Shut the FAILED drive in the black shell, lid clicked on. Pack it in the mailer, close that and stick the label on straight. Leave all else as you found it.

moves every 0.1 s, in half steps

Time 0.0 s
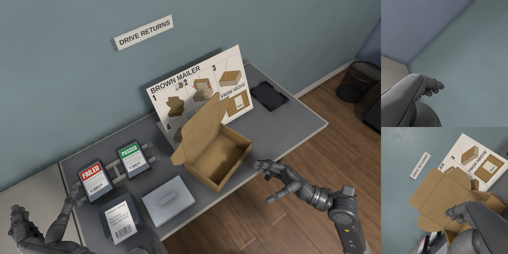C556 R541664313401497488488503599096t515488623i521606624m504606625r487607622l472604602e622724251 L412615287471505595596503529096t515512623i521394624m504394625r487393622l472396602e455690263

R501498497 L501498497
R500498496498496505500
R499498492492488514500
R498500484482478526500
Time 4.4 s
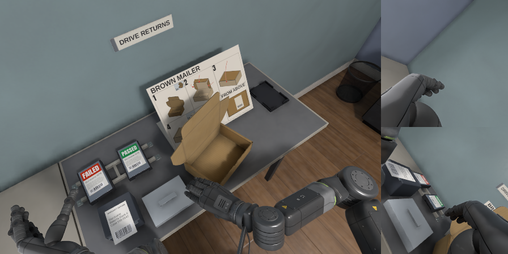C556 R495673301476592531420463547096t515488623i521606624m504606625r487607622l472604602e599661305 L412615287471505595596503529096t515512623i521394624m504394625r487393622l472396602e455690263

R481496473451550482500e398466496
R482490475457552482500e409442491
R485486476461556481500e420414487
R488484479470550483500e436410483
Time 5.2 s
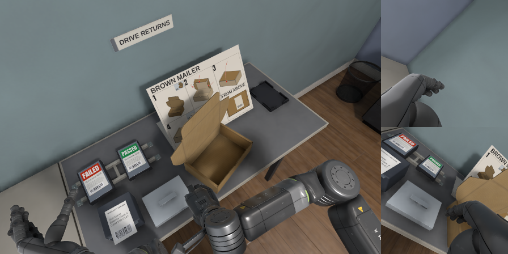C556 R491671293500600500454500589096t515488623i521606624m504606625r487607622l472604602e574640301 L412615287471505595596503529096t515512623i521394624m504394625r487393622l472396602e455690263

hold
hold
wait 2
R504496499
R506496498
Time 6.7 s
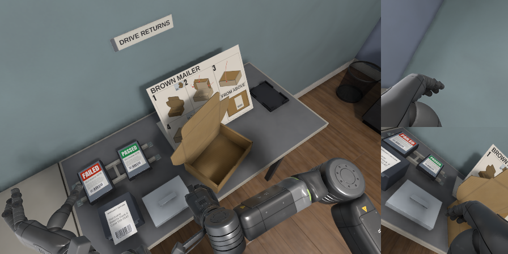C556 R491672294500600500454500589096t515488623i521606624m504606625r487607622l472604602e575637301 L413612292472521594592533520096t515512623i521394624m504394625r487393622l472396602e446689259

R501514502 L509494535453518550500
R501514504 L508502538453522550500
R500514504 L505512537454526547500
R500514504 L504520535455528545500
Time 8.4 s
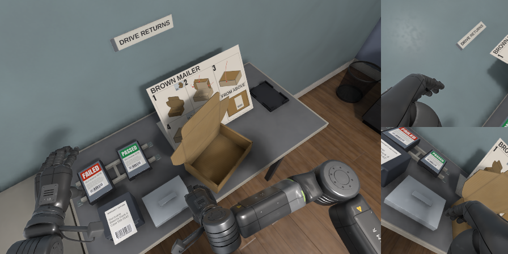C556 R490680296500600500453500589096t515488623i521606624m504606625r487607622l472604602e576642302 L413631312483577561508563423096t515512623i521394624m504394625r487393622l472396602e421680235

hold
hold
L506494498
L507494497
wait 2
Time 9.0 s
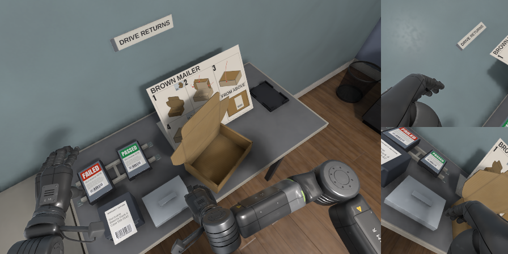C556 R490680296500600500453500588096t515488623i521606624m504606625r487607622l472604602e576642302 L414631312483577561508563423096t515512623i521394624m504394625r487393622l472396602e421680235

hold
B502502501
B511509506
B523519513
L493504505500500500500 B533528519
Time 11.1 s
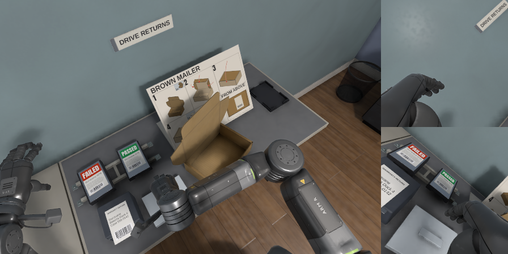C556 R464680306500600500447500585096t515488623i521606624m504606625r487607622l472604602e549642318 L387631316478577560514563424096t515512623i521394624m504394625r487393622l472396602e400680240

Lt498514492i500486492m500487492r500491495l500495497
Lt500519488i500481487m500484489r500488492l499491494
Lt500517487i500481485m500485488r500480486l498484486
Lt501511490i500489490r500486489l498484485
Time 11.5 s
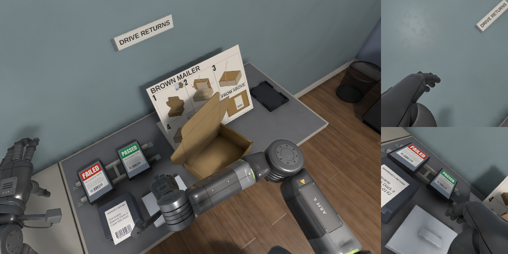C556 R464680306500600500447500585096t515488623i521606624m504606625r487607622l472604602e549642318 L387631316478577560514563424096t515531612i521376613m504378614r487380613l471387596e400680240

Li500494494m500492494r500491492
Lr500496496l499494493
Ll499497497
Rm500499500 Lm500499499
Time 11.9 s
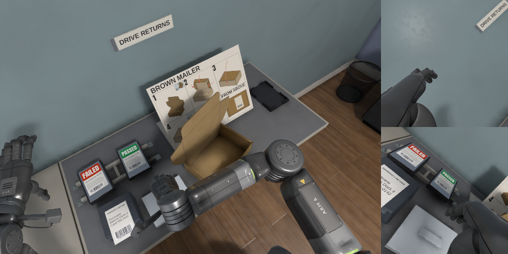C556 R464680306500600500447500585096t515488623i521606624m504606625r487607622l472604602e549642318 L387631316478577560514563424096t515536606i521371607m504370609r487370605l470376585e400680240

Ri498500500m500485500r500492501l500499501
Ri496500500m500453485r500462496l502480507
Ri495500500m501445465r502437471l505448498
Rm502459453r502447450l507438471
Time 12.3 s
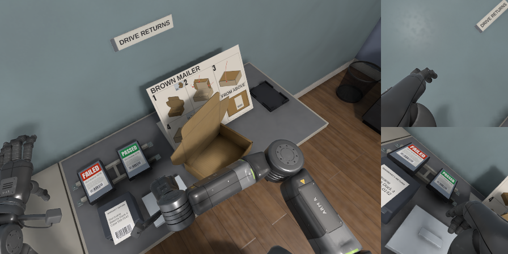C556 R464680306500600500447500585080t515488623i517606624m504560610r487565615l474579609e549642318 L387631316478577560514563424096t515536606i521370607m504370608r487369604l469375583e400680240

Ri498500500m502483465r502475452l505460452
Rl502487464
Rr501500492l500500483
Rr501500498
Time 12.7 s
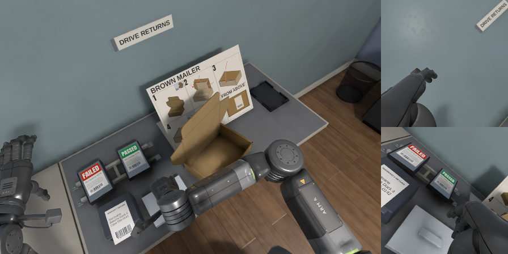C556 R464680306500600500447500585072t515488623i515605624m506544575r490540568l478538563e549642318 L387631316478577560514563424096t515536606i521370607m504370608r487369604l469375583e400680240

R502500499m500500499r500500498l500501497 L504508500495506504500t500495505i500506505m500505505r500505504l502504505
R503502501l501501499 L505528507488516507500
R502510506t500505501i500495501 L506556515477530513500i500506504m500505504r500504504
R500518511t500511502i500490502 L508582522466544517500t500497503i500503503m500504503r500504504l501503503
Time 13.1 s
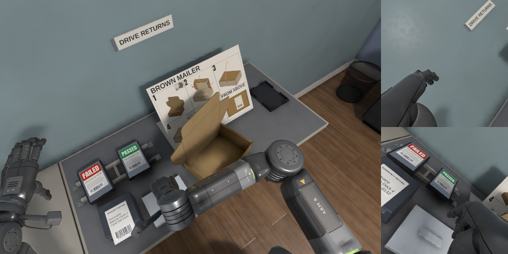C556 R464681307500600500447500585070t515489623i515604624m506544574r490540566l479539560e549643318 L387637318480581555502557418096t515532611i521376612m504375613r487374608l471379588e399681238

R499524513t500511501i500488501 L508598527460554519500
R499524515t500511499i500487495 L509606529458560518500t500499500i500501500m500501500
R500524517t500510494i500489491 L511606528461562515500t500493503i500505502m500503501
R500526517t500511488i500488484 L511604528462562512500t500499500i500501500m500501500
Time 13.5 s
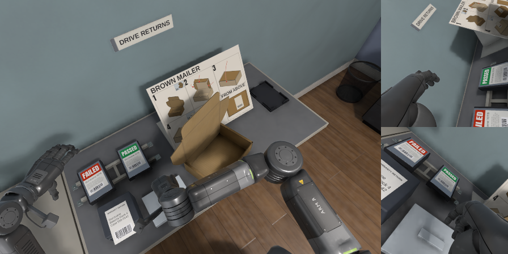C556 R463686310500600500447500585045t515504623i516586621m506544574r490540566l479539560e550646319 L389659323488592537462530413096t515529613i521379614m504377614r487377611l471381590e399680239

R499524515t501511484i501489487 L511604528465564509500t500497502i500502502m500502501
R500520511t501510488i501491492 L509606529466566506500t500493504i500505502m500503501
R500514506t500506493i500497497 L508594527471558502500t500490505i500507503m500504501
R501508504i500497499 L506574521477546502500t500504498i500496498m500498500
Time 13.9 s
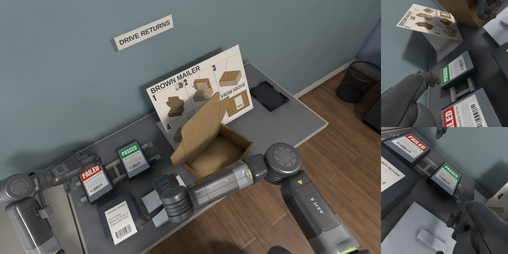C556 R462691312500600500447500585026t517517607i516574608m506544574r490540566l479539560e551649319 L391681328496598517426509433096t515521617i521385617m504381616r487377611l471381590e402675249

R501502504t500503499i500499500 L506544511485530501500m500496499
Rt500504499i500496499m500500499r500500499l500500499 L505518502
Rt500502500i500499500m499500500r501500500 L502502499498504501500
R503498497t500502500i500497500m500500499r500500499
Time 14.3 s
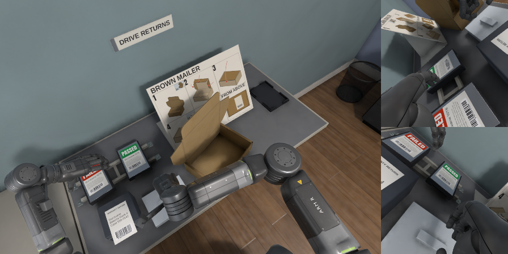C556 R462692313500600500447500585021t516521606i517571607m506544574r490540566l479539559e551649319 L391687330498599511418505444096t515528614i521378614m504377615r487377611l471381590e404673254

Rt501506499i501494499m500500497r500501498l500500498
R504500499t500499500i500501500m500500501r500500501l500500501 L504498499
R502508499t500498500r500500501l500500501 L504508499
R504520499m500500502 L503520501
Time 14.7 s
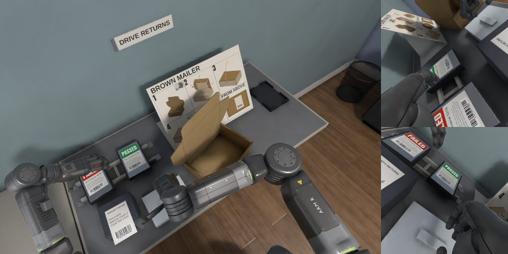C556 R462692313500600500447500585020t516522606i517571607m506543574r490540566l479539560e551649319 L391688330498599511418504444096t515528614i521378614m504377615r487377611l471381590e404673254

R504534499 L501536502
R504540499e500518500 L503542501500498500500
R501538497 L503540501
R501530497 L503530501
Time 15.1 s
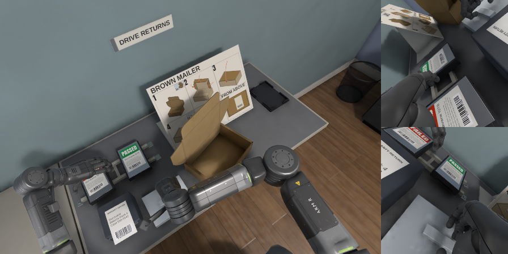C556 R463700313500600500447500585022t516521606i517572607m506544574r490540566l478539560e551653319 L391696330498599511418504443096t515528614i521378614m504377615r487377611l471381590e404677252

R501520497 L503520501
R504512499 L502512499
hold
hold
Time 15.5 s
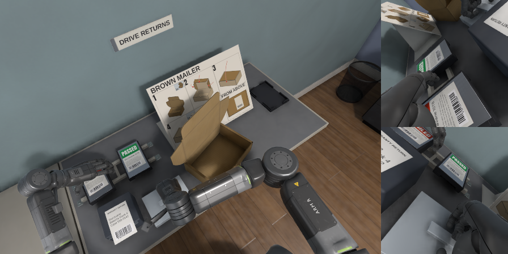C556 R462703313500600500447500585022t516521606i517572607m506544574r490540566l478539560e551655319 L391699331498599511418504443096t515528614i521378614m504377615r487377611l471381590e405678252

Ri500501501
Rt500505500i500496501 Lt500495503i500506504m500505504r500506504l501503503
Lt500489507i500512508m500511508r500512508l501508507
Ri500496500 Lt500489507i500512508m500512508r500512508l500509508
R502500499t501502500i501496500 Li500512507m500513507r500512506l500510508
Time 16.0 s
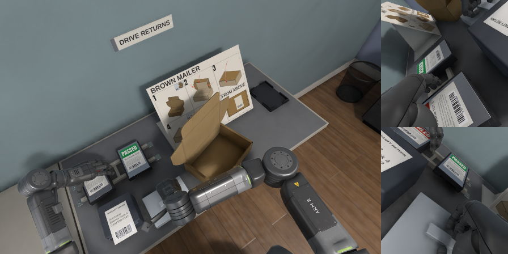C556 R463703313500600500447500585016t516525606i517569607m506543574r490540566l478539560e551655319 L391699331498599511418504443096t515522618i521386619m504384620r487385617l472386595e405678252

Rt501502500i501496500 Li500513505m500513504r500512503l500510507
Ri501496501 Lt500494503i500513503m500512502r500512502l501509506
Rt500503500i500496501 Lt500490503i500502500m500511500r500511501l500509505
Rt500498500i500496500 Lt500489503i500504501m500501500r500505500l500506503
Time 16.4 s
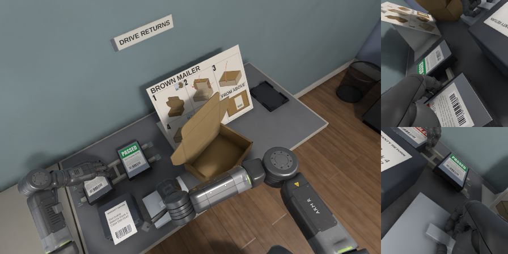C556 R463703313500600500447500585012t517527606i518564607m506543574r490540566l478539560e551655319 L391699331498599511418504443096t515516621i521399625m504400625r487400622l472399604e405678252

Rt500498500i500495500 Lt501471505i500514503m500504500
Ri500496500 Lt501454503i499525504m500510501r500506501
Ri500496501 L504498499t501449501i499528503m500513501r501509501
Ri500496501 Lt501447501i499532501m500518499l500501500
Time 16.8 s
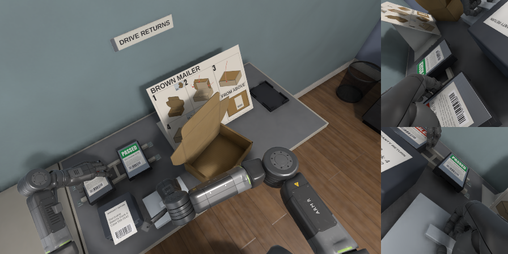C556 R462703313500600500447500585012t517525606i518560607m506543574r490540566l478539560e551655319 L391699330498599511418504443096t516511623i521398625m504399626r487399621l472403606e405678252

Ri500496500 Lt501447501i500535500m501519499l500504502
Ri501495500 Li500533500
Ri501495500 Lt501444501m501517499
Rt500505498i501496498
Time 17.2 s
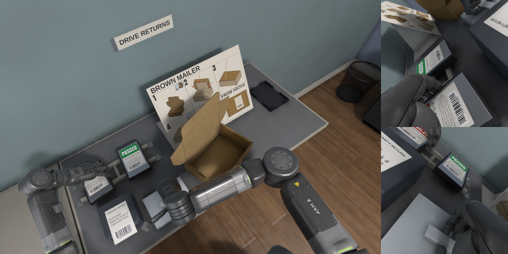C556 R463703313500600500447500585010t517524607i519556608m506543574r490540566l478539560e551655319 L391699331497599510418503443096t515513623i521400625m504400625r488400621l472407608e405678252

Rt501515495i502489493m500500497r500500498l500500498
Rt502524489i504482486r500500497l501500497
Rt503524487i505478483m500500497r500500497
Rt502522487m500500497r500500497l501501497 Lt500445501i499531501m500517500
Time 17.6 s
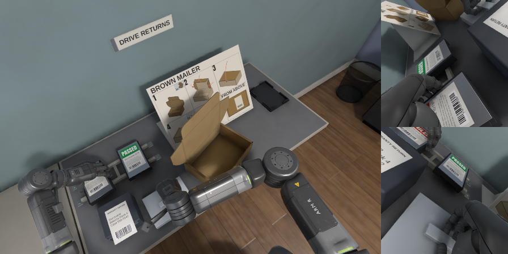C556 R463703313500600500447500585007t517528607i519559609m506543572r490540564l479539557e551655319 L391699330497599510418503443096t515513623i521400625m504400625r488400621l472407608e405678252

Ri505476481m500500497r500500497
Rm500500497r500500497l500500498
Ri505476481m500500497r500500497l500500498
R502502499 L502496499
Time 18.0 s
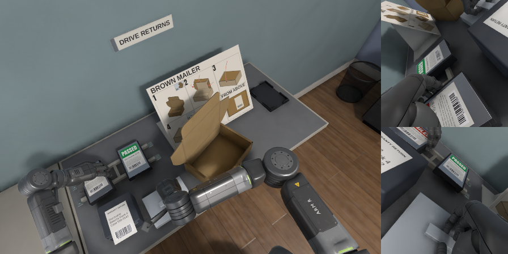C556 R463703313500600500447500585007t518529608i519559609m506544567r490540560l479540554e551655319 L391699330497599510418503443096t515513623i521400625m504400625r488400621l472407608e405678252

R502496499m500500497r500501497l500501498 L502488499
R502486499 L502476499
R504470499500498500500 L508454499
R510452492i505475480m500501498r499501499l500501498 L519430499
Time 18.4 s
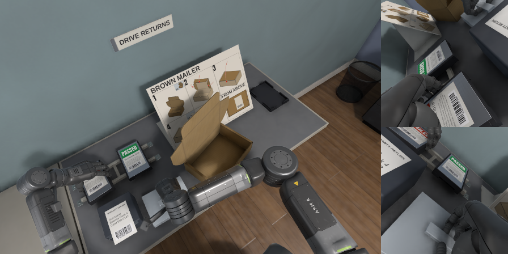C556 R462701313500600500447500585007t519530608i519559609m506544565r490541557l478541552e551654319 L391697331498599510418504443096t515513623i521400625m504400625r488400621l472407608e405677252

R526448479500492500500 L543414501503502501500
R541450467500486500500 L563408502
R557456457500480500500r500502499e543476512 L579408506t499447502e500476513
R569460451500476500500e554476514 L584412507502502499500e494466507
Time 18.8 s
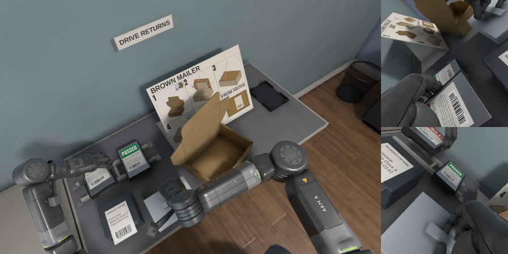C556 R469691308500600500440500580007t519530608i519559609m506545563r490542556l478542551e557649321 L402681332497599511418504444096t515513623i521400625m504400625r488400621l472407608e405673255

R578462451500472500500 L586416506e498464511
R581460459500472500500 L586418506500504500500e502460516
R586462472500472500500 L586432506t504469490i500517497m500511498r500506500l500499500e507462523
R589464481497472499500 L585434509t501513498i501500499m500513500r499520500l500519501e506456521
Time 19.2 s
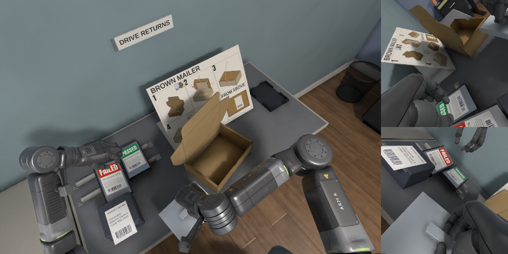C556 R485684299500600501426499567007t519530608i519559609m506545563r490543556l478542551e572645323 L419665333497599511416504445019t515459624i520432625m504418625r488409622l472407608e405665258

R574472491497476499500 L569442508499502498500t500525500i501491500m500505500r499513500l500513501e508462521
R541484495 L539466502t499531503i501484501m500495501r500502499l500501500
R512496498 Lt499523501i500483501m500486501r500488499l501491500
Lt500518500i500484500m500485500r500486500l501490499
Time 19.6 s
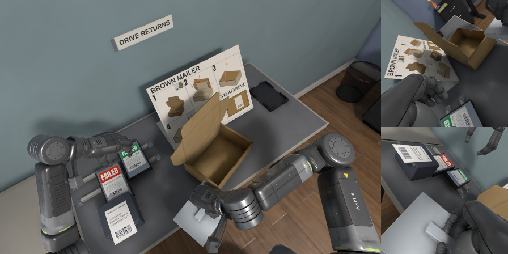C556 R495680298500600500419500558007t519530608i519559609m506545563r490543556l478542551e583645323 L428658334498599511416504446055t515488625i521417626m504417626r487417622l472414610e406660261

Li500490500r500490500
Ll500495498
L504496499
hold
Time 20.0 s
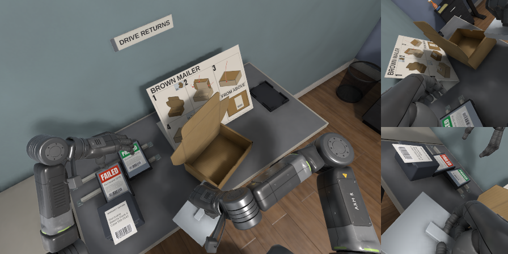C556 R494680298500600500419500559007t519530608i519559609m506545563r490543556l478542551e582645323 L428658334498599511416504446076t515499624i521408626m504408625r487407622l473408608e406660261

Le489486489
Ll500499500e481474479
Le477464474
Le483466477
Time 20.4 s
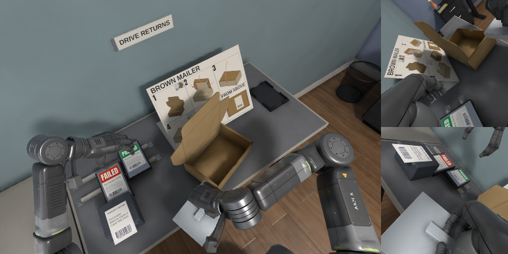C556 R494680298500600499419500559007t519530608i519559609m506545563r490543556l478542551e582645323 L428658334498599511416504446077t515499624i521408626m504408625r487407622l472406607e403656257

Le485470478
Le486468480
hold
hold
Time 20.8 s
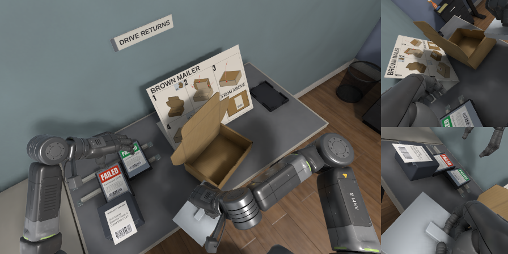C556 R494680298500600499419501559007t519530608i519559609m506545563r490543556l478542551e583645323 L428658334498599511416504446077t515499624i521408626m504408625r487407622l472406607e400650253

hold
hold
L502504499501492497500
L502514499502484495500t500501500i500498500m500498500r500498500l500499500
L498528501504468488500
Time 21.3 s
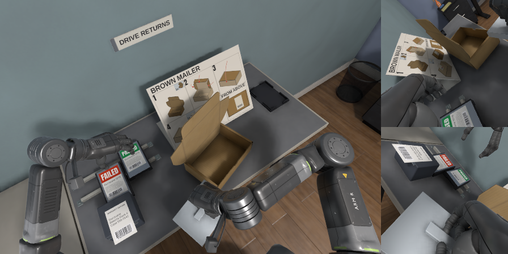C556 R494680298500600500419500559007t519530608i519559609m506545563r490543556l478542551e582645323 L428659334499599511419506442077t515499624i521407626m504407625r487407622l472406607e399652252

L497542503504454483500t500502500i500498500m500498500r500498500l500498499
L493552505505444479500t500502500m500498500r500498500
Rt500521485 L496554506507440478500t500502500i500498500m500498500r500498500l500497499
L496554506509440478500t500502500m500498500r500498500l499496498e480528435
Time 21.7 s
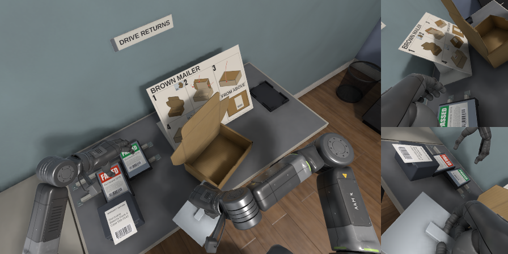C556 R494680298500600500419500559007t519530608i519559609m506545563r490543556l478542551e582645323 L426668335507599515442516420082t515501624i521405626m504405625r487404622l473406607e394659241

L498556505509438478500t500502500i500498500m500498500r500498500e484520440
L498556505507438478500t500502500i500498500m500498500r500498500l500497499
L498560505506438476500t500502500m500498500r500498500
L496556506507442478500t500502500i500498500m500498500r500498500
